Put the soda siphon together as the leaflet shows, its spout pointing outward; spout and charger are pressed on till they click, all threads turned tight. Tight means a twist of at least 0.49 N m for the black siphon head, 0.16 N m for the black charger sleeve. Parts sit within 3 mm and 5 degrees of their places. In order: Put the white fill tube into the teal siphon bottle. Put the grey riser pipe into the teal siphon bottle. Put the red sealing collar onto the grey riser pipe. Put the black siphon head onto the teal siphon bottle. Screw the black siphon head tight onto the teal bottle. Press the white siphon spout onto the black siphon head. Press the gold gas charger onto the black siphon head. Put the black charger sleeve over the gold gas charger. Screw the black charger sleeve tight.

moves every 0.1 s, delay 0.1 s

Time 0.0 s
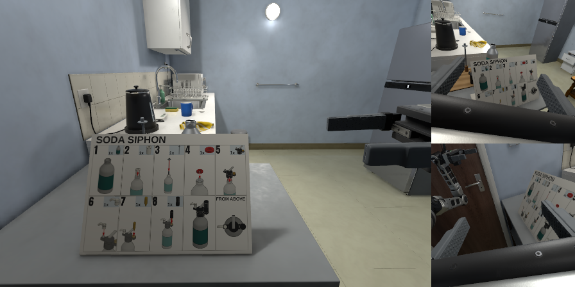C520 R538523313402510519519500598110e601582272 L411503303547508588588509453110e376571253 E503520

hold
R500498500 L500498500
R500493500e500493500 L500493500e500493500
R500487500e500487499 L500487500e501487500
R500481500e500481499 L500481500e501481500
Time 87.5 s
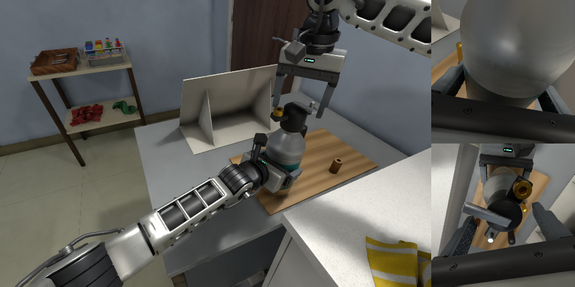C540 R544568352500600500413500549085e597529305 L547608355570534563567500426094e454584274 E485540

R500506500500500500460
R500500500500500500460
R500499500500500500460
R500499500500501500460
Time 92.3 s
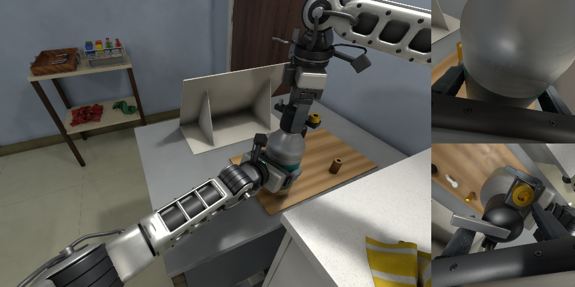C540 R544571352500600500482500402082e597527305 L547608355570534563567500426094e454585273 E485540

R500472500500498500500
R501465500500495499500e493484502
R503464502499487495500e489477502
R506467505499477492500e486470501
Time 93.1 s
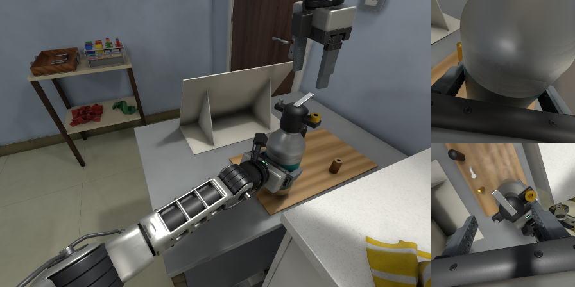C540 R550546360516599507536501407082e589508305 L547608355570534563567500426094e454585274 E485540

R519519542509454488500e508510499
R516527540512454489500
R513532537513454492500
R511536535514455494500
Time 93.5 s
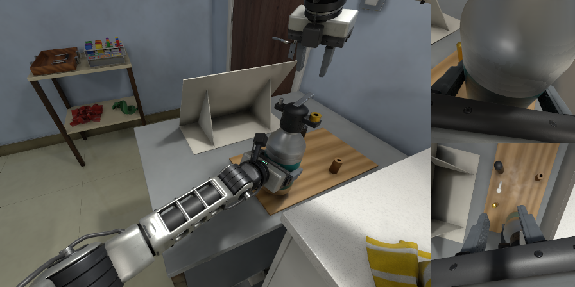C540 R557554377519592533587500450044e594514303 L547608355570534563567500426094e454584273 E485540

R509539531514459497500
R506541527513462499500
R504543522511467501500
R504545518509472502500
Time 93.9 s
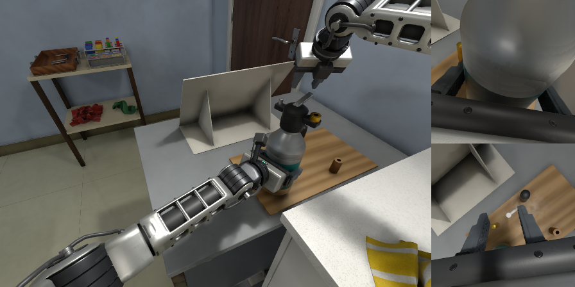C540 R561571390496584555600500508044e603526299 L547608355570534563567500426094e454584274 E485540

R503547513508477502500e507520496
R502550509507481502500e503519499
R500551502505485502500
R498551495503489502500
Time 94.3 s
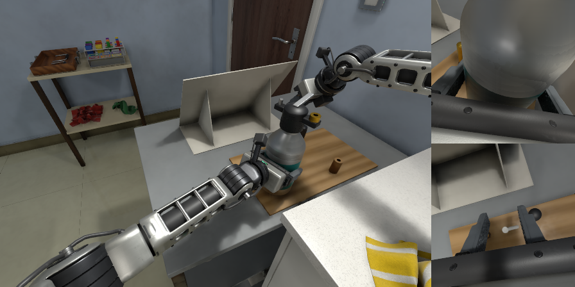C540 R562591395476578558592499539044e604535299 L547608355570534563567500426094e454585274 E485540

R496547488502494502500
R495541484502497501500
R495530485501498501500
R496519489
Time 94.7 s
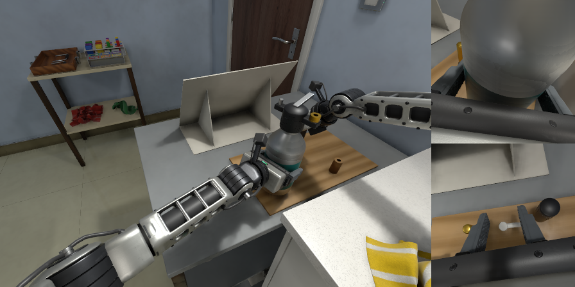C540 R560610390469575558588499547044e605541298 L547608355570534563567500426094e454584274 E485540

R498509493
R499503497
hold
hold
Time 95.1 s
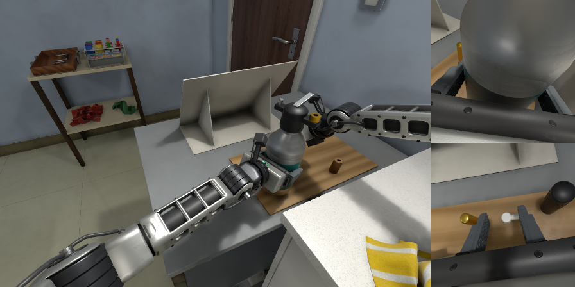C540 R559613388469575558588500547044e606541297 L547608355570534563567500426094e454584274 E485540

hold
hold
R500501500
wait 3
R502508497
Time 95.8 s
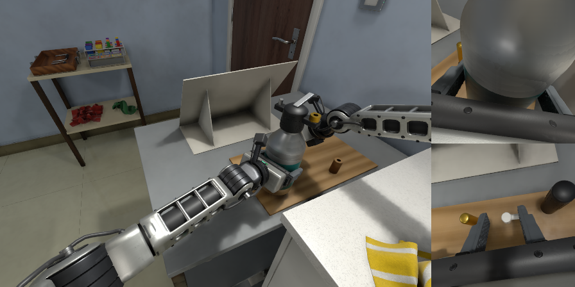C540 R559614388469575558588500547044e605541298 L547608355570534563567500426094e454584274 E485540

R505516493500499500500
R506522492
R504521494
R500517499
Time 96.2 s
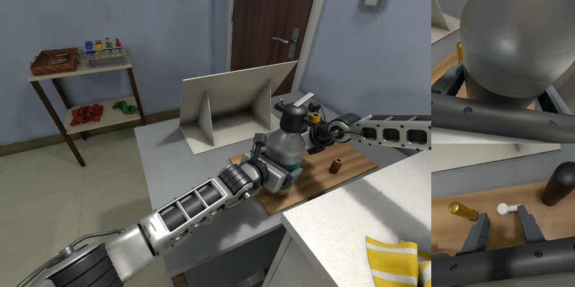C540 R561622385468575558588500548044e606544297 L547608355570534563567500426094e454584274 E485540

R497512504
R495506508
R494501510
R495500510e492500507
